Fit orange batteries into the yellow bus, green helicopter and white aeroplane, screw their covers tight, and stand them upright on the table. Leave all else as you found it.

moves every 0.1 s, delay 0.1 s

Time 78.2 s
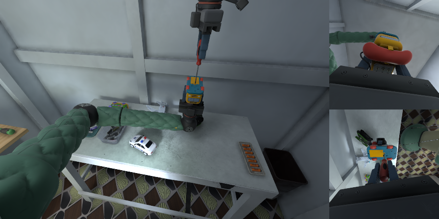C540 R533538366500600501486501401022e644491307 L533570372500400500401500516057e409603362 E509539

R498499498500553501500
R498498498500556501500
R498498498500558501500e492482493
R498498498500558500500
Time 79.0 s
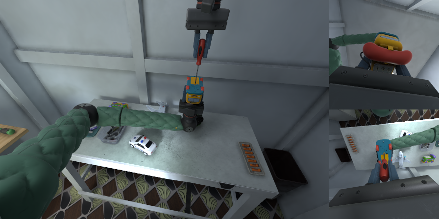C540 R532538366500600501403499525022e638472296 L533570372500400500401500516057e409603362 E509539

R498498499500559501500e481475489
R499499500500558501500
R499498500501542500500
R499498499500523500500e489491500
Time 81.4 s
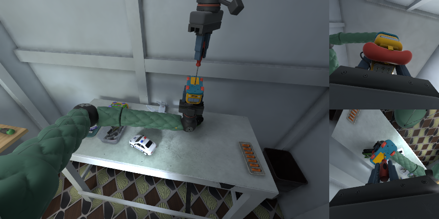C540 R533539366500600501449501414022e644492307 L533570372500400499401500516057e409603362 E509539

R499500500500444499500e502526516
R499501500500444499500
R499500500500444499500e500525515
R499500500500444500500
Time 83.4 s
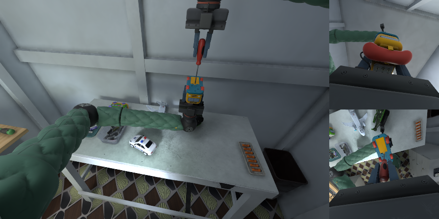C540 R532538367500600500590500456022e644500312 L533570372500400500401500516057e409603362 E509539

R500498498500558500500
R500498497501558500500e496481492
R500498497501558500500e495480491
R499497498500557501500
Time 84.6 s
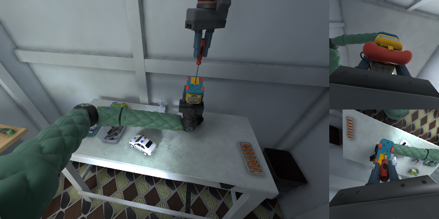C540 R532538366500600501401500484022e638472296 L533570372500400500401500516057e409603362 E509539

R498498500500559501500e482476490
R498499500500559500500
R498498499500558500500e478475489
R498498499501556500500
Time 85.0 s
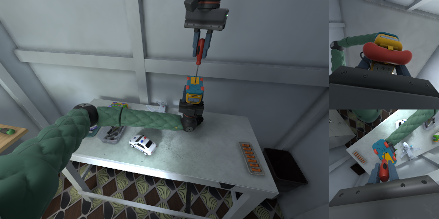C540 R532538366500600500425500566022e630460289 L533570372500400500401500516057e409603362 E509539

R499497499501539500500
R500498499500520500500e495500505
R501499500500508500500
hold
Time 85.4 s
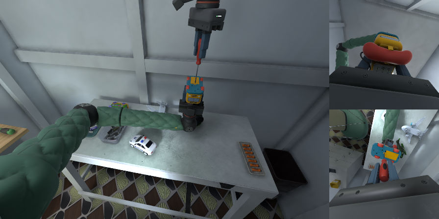C540 R532538367500600501465499594022e627456287 L533570372500400500401500516057e410603363 E509539

hold
R499498497500500500500
hold
hold
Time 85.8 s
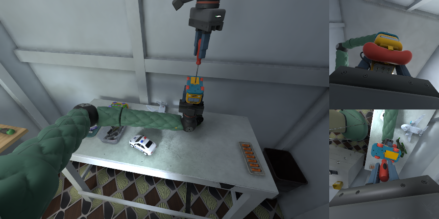C540 R532538366500600501467499594022e627456286 L533570372500400500401500516057e409603362 E509539

R499503499500497500500
R499506499500490500500
R500505498500471500500
R501502498500452500500e518530523
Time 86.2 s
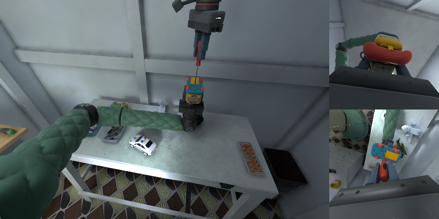C540 R532539366500600501455499589022e630460289 L533571372500400499401500516057e410603362 E509539

R501501498500444500500
R501501498500442500500e516534525
R500501498500441500500
R500501498500440500500e513534523
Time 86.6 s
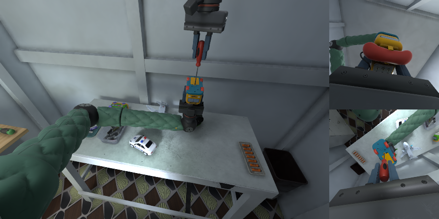C540 R532539366500600501404500527022e637472296 L533571372500400499401500516057e409603362 E509539

R500501499500442499500
R500501499500441499500e509532521
R500501499499440500500e508532521
R500501499499441500500e507530519
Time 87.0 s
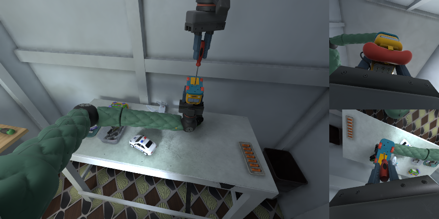C540 R533539366500600501418501443022e642483303 L533571372500400499401500516057e409603362 E509539

R500501499500441499500
R499501499500440499500e504531520
R499501500499442499500e502528518
R499501500499443499500
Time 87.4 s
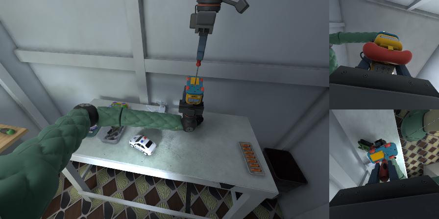C540 R533539366500600502490502401022e644494308 L533571372500400499401500516057e409603362 E509539

R499501500499443500500e501528517
R499501500500443500500
R498501499500443500500e500526515
R498502499500444499500
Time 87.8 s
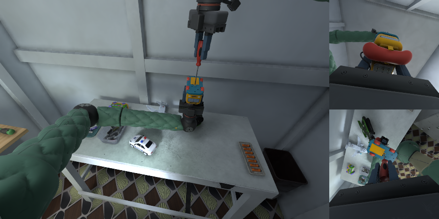C540 R533539367500600501568501427022e645503313 L533571372500400499401500516057e409603362 E509539

R498501499500444499500e498524514
R498501499499444499500
R498501498499444499500e497524514
R498501498500443499500
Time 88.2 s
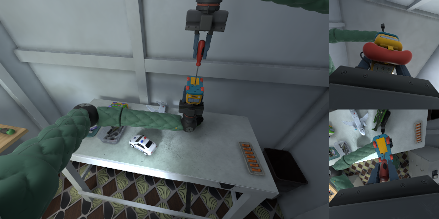C540 R532539367500600501600500501022e645511318 L533571372500400499401500516057e409603362 E509539

R498499498500456500500e497519510
R499496498499478500500
R499494498499506500500
R499495499500534500500e498491498
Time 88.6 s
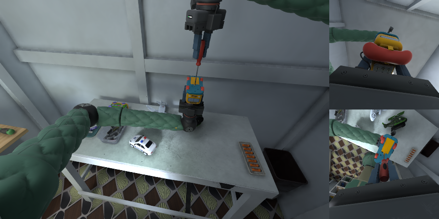C540 R532538367500600501588500548022e644514319 L533570372500400500401500516057e409603362 E509539

R499497499501550500500e500485494
R500498498500554500500
R501498498500555501500e500485493
R501498499500555501500
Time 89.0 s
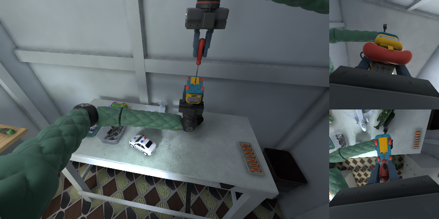C540 R532538367500600501597500478022e645506315 L533570372500400500401500516057e409603362 E509539

R500498498500557501500e498483492
R500499498500556500500
R500498498500558500500e497482492
R499498498500558501500
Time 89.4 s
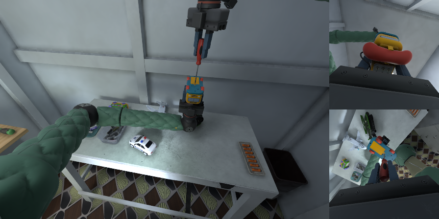C540 R533538367500600501548501412022e644497310 L533570372500400500401500516057e409603362 E509539

R499498497500559501500e495480491
R499498497500559500500
R499497498500558500500e493480492
R498498498500557500500
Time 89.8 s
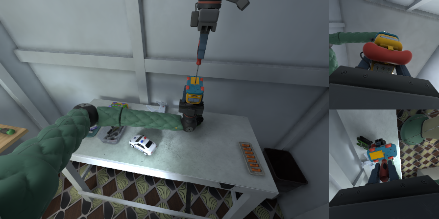C540 R533538366500600501462501408022e643487305 L533570372500400500401500516057e409603362 E509539

R498499498500557501500e491479491
R498499498501559501500
R498498498501560500500e488477490
R498498498500558500500e485477491
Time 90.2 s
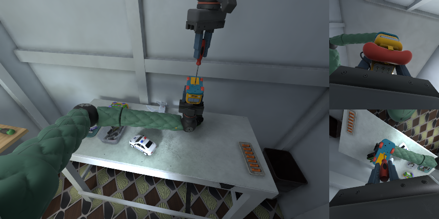C540 R532538366500600501405500469022e639476298 L533570372500400500401500516057e409603362 E509539

R498498499500558501500e484477490
R498498499500558501500
R498498500500559501500e481475489
R499498500500559501500
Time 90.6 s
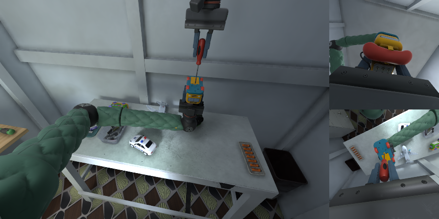C540 R532538366500600501415500553022e633464291 L533570372500400500401500516057e409603362 E509539

R499498499501553500500e478477490
R499499499500534500500
R499498499500516500500
R500499499500506500500
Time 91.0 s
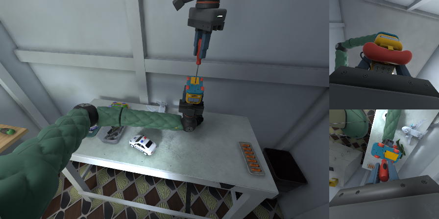C540 R532538367500600501464499593022e627456287 L533570372500400500401500516057e410603363 E509539

R500499499
hold
hold
hold
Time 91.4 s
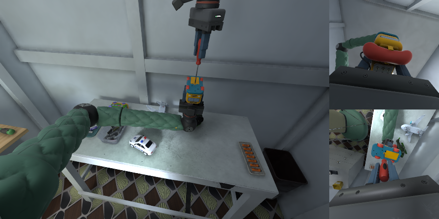C540 R532538366500600501466499594022e627456286 L533570372500400500401500516057e409603362 E509539

R500499498500497500500
R500501499500494500500
R500503499500493500500
R500505499500490500500e501509512
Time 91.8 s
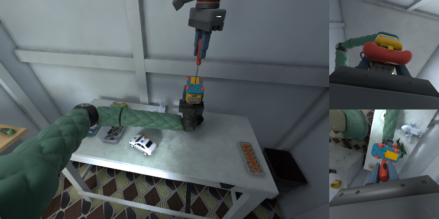C540 R532538367500600501461499592022e628458287 L533570372500400500401500516057e410603362 E509539

R500503498500472500500e508517516
R500501498500453499500
R500501498500443500500e518534526
R501501498500442500500
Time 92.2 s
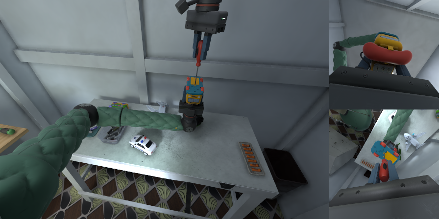C540 R532539366501600501422500562022e634466293 L533571372500400499401500516057e410603362 E509539

R501501498500441500500e515534523
R500501498500441500500
R500501498500441499500e510532522
R500501499500440499500
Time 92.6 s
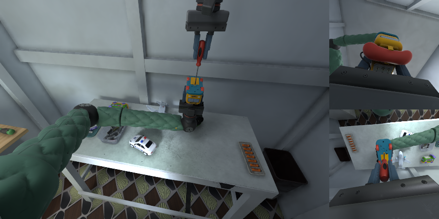C540 R532539366500600502402501480022e640478299 L533571372500400499401500516057e409603362 E509539

R500501499499442499500e507531521
R500501499499441499500e505530520
R499501499499441499500e504528519
R499501500499441499500
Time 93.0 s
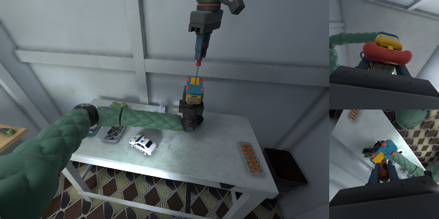C540 R533539366500600502452501412022e643488305 L533571372500400499401500516057e409603362 E509539

R499501500500442499500e503529518
R499501500500442500500
R499501499500442499500e501527516
R499501499499442499500
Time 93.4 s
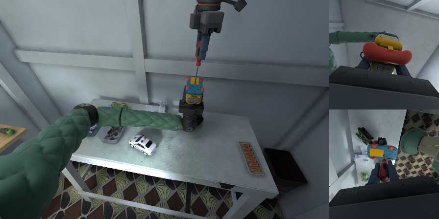C540 R533539367500600502536501407022e645498311 L533571372500400499401500516057e409603362 E509539

R498501499499442499500e499526516
R498501500500441499500
R498501499500440499500e498525515
R498501499500441499500
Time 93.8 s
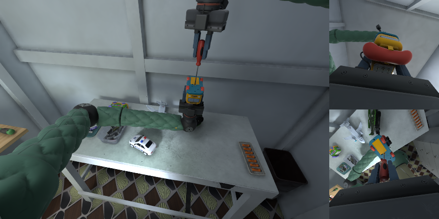C540 R532539367500600501595500467022e645507316 L533570372500400499401500516057e409603362 E509539

R498501498500442499500e497525514
R498501498500446499500
R499497498499465500500e497514508
R499494499499490500500
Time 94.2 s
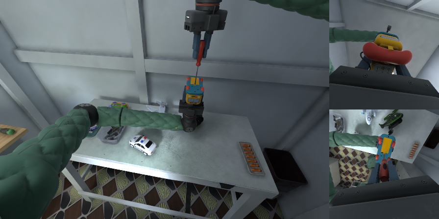C540 R532539367500600502589499545022e644514319 L533571372500400499401500516057e409603362 E509539

R499494498500521500500
R499496498500544500500e499489496
R500498499500554501500e500485493
R500498499500555501500
